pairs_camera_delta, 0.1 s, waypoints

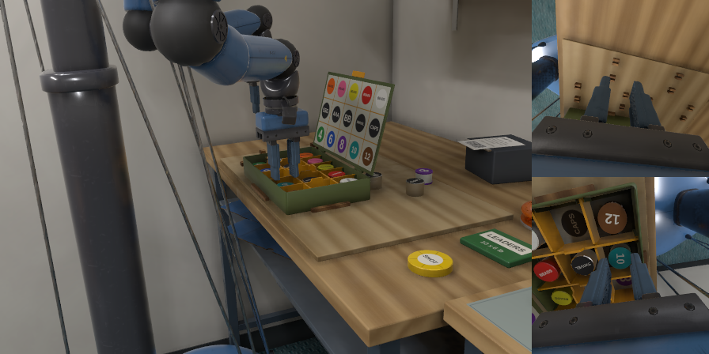R 38 -11 1025, 6 95 31, -94 16 -29, 29. L -7 -184 1350, 6 95 31, 93 -17 33, 29. Base. Camera 376, -6 -95 -31

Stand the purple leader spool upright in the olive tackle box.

R: position x=-1 y=-13 z=-5 rotation rx=+0.0 ry=-0.1 rz=+0.3 | L: position x=+0 y=+0 z=-1 rotation rx=-0.3 ry=+0.0 rz=-0.1 | base forward=+0 left=+0 turn_left=+0.0
